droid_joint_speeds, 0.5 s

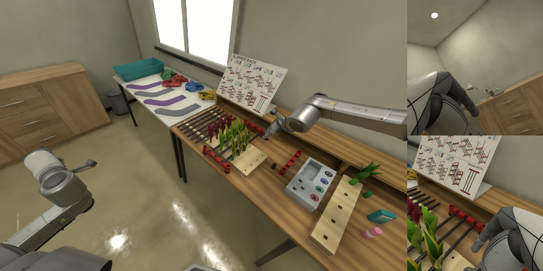R joints 77 55 -84 84 -116 45 -93, 735 -156 206, 6 40 -91, 94 -33 -9, 14, tips 15 29 134, 16 72 135, 7 47 80, -11 44 71. L joints -29 50 1 130 -38 -89 98, 353 637 261, 34 64 -68, -15 -68 -72, 14, tips 15 -29 134, 17 -72 135, 7 -47 80, -11 -44 71. Torso joints 749. Base. Camera 135 19 713, 71 16 -69, 22 -98 0

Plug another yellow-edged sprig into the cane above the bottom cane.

[-0.25, -0.32, 0.06, -0.23, -0.61, -0.17, 0.46, 0.86, 0.000, 0.000, 0.000, 0.000, 0.000, 0.000, 0.000, 0.000, 0.000, 0.000, 0.000, 0.000, 0.00, 0.00, 0.00, 0.00, 0.00, 0.00, 0.00, 0.86, 0.000, 0.000, 0.000, 0.000, 0.000, 0.000, 0.000, 0.000, 0.000, 0.000, 0.000, 0.000, 0.000, 0.000, 0.000, 0.000]
